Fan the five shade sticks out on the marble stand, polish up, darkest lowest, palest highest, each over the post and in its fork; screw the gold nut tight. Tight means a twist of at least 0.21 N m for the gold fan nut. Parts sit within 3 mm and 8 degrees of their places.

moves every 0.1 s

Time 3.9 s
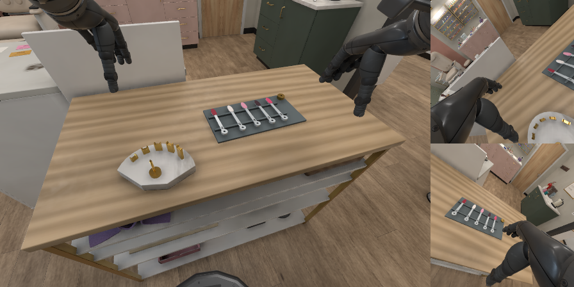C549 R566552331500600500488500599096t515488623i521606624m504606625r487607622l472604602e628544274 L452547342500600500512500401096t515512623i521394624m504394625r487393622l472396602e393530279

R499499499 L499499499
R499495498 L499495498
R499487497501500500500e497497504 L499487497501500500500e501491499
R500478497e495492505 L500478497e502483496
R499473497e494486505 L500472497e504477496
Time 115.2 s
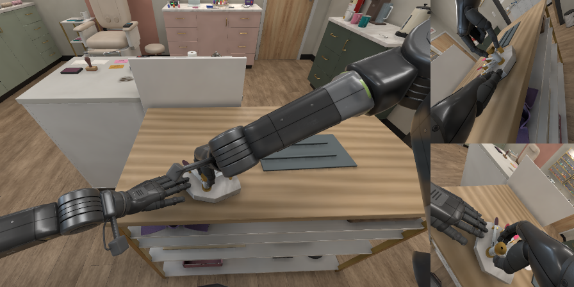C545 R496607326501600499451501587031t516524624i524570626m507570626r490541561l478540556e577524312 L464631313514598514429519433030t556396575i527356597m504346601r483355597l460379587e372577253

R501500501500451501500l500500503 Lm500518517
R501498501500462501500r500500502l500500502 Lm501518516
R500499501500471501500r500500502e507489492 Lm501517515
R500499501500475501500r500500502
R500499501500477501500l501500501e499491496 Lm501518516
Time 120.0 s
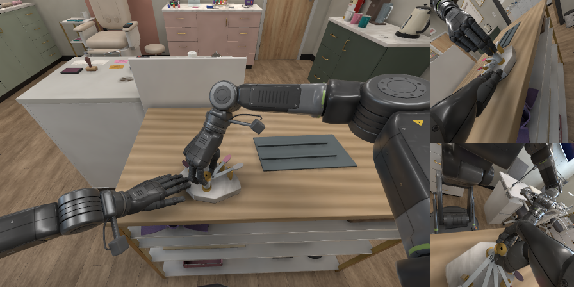C545 R496607326501600500429501430021t515529624i525564626m507565626r491541557l479540552e577546317 L464631313514598514429520433030t556396575i527356597m504347602r483355597l460378587e372577253

R501499501501558501500r499501498e541476483
R501499500500553501500
R501499500500545501500t502517495r499501499l500501499e515463485 Lm501518516
R500500501500539501500
R500499501501532500500
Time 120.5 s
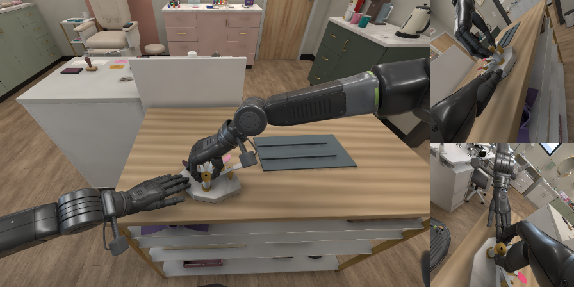C545 R496607326500600500400500506021t516528624i525563626m507565625r490542556l478541551e589530310 L464631313514598514429520433030t556396575i527356597m504347602r483355597l460378587e372577253

R501499500500522501500
R500499500500514500500e482468492
R501499500500511500500e477467491
R500500500500510500500e470463489 Lm501519517
R501499500500510500500
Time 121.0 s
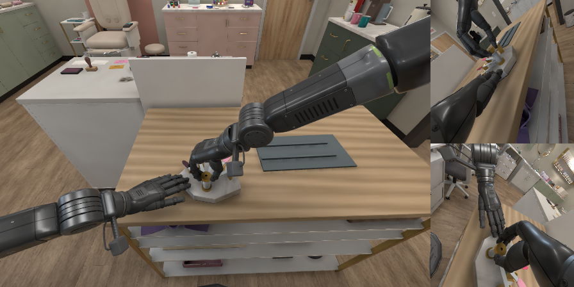C545 R496607326500600500404500530021t515528624i524563626m507565625r490542556l478542551e579511305 L464631313514598514429520433030t556396575i527356597m504347602r483355597l460378587e372577253

R502499500500509499500e473473488
R502500500500509499500
R501500499500510500500e508507503
R501500500500511500500
R502499500500511501500
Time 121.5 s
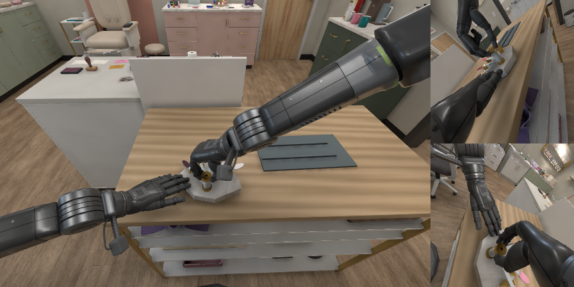C545 R496607326500600500411500546021t515528624i524563626m507565626r490542556l478542551e575507303 L464631313514598514429519433030t556396575i527356597m505346602r483355597l460378587e372577253

R502500500500514500500 Lm500519517
R501500499500527499500
R501500500500541500500e499521513
R501500500500550500500
R501500500500554500500e461503511 Lm500520517
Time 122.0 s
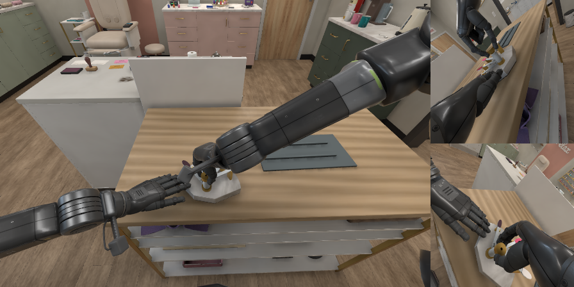C545 R496607326500600500455500589021t515528624i525563626m507565626r490542556l478542551e576517309 L464631313514598514429520433030t556396575i527356597m504346602r483355597l460378587e372576253

R500500500500557500500
R500499500500557500500e452510511
R500499500500556500500e458522513
R500500500500556499500
R500500500500556499500
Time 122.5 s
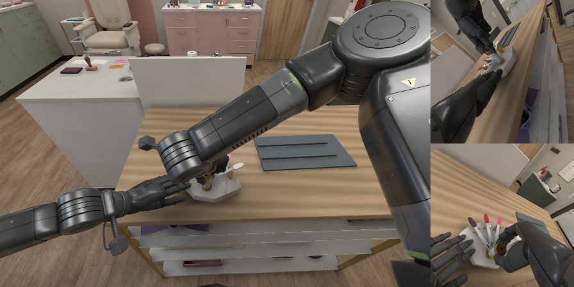C545 R496607326500600501551499586021t515528624i524563626m507565626r490542556l478541551e554523314 L464630313514598514429520433030t556396575i527356597m504347602r483355597l460378587e372576253

R500499499499555500500e465510501 Lm501519517
R500499499499538500500
R500499499500517500500
Re497499499
hold
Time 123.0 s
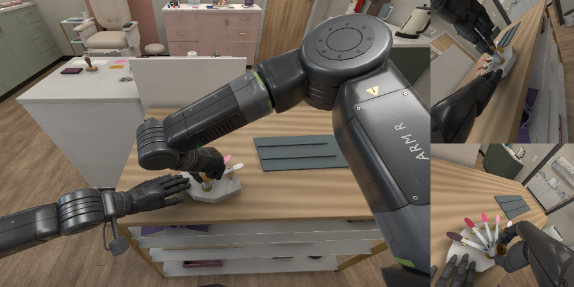C545 R496607326500600501583499555021t515528624i524563626m507565626r490542556l478542551e544526314 L464631313514598514429520433030t556396575i527356597m505346602r483355597l460378587e372576252

hold
R500499500499497501500t502515495i498492497m500492497r500501500
R500499500499494501500t501506499i499496499m500497499
R500499499500489500500t500499500i500501500m500501500r500499500 Lm500519517
R501499499500481500500m500501500r500499500
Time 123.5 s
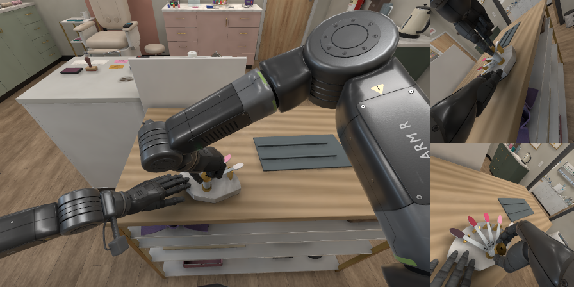C545 R496607326501600501576499565023t516527624i525565626m507566626r490542556l478542551e545525314 L464631313514598514429520433030t556396575i527356597m504346602r483355597l460378587e372577252

R501499500500466500500t499498500i500501500m500502500e519489498
R501500500499452501500t499498500i500501500m500502500
R502500500499445500500t499496500i500504500m500504500l500500501e542491498 Lm500520518
R503499500500443500500i499506499m500504499r500498503l500499503e549493496
R502499500500442501500t500499500i499504499m500502499r500499506l501497504 Lm500520518
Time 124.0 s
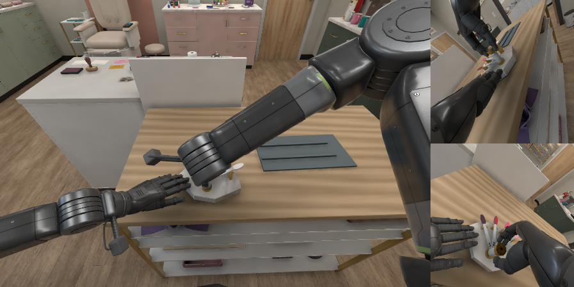C545 R496607326501600500497500600032t515523624i524570626m507571625r490541558l478541552e562521313 L464631313514598514429520433030t556396575i527356597m504347602r483355597l460378587e372577253

R501499500500443501500r500499505l501498505e555500491
R502500500500445501500i500499500m500499500l500499503
R501500500500448501500i500499500r500500502l500500502e539499488 Lm500519517
R501500501500459501500r500500502l500500502
R500499502500472501500r500500502
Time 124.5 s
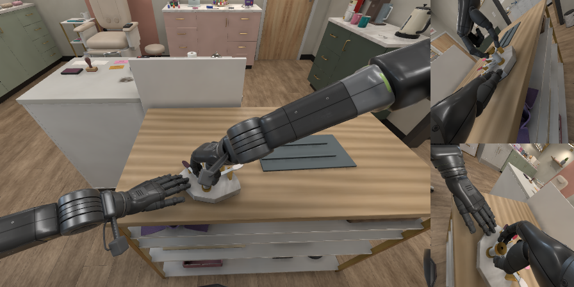C545 R496607326500600500422500562031t515524624i524570625m507570625r490540563l478539557e583520308 L464631313514598514429520433030t556396575i527356597m504347602r483355597l460378587e372577253

R500499502499480500500r500500502l501500502 Lm501519516
R500499501499482500500r500500502l501500502e493483493
R500499501500482500500r500500502e487478492
R501499501500483501500
R500499502500482501500e506507502
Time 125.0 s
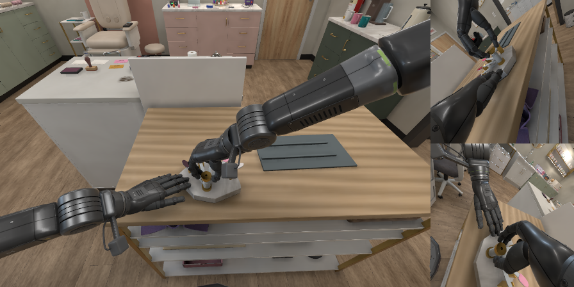C545 R496607326500600500406500534031t515524624i524570625m507570625r490540566l479539559e580512305 L464630313514598514429520433030t556396575i527356597m504347602r483355597l460378587e372576253

R500500502500479500500
R501500500500477500500e530555514
R501499500500476500500e526556512
R501500500500476500500e516548509
R500500500500469500500e505551510
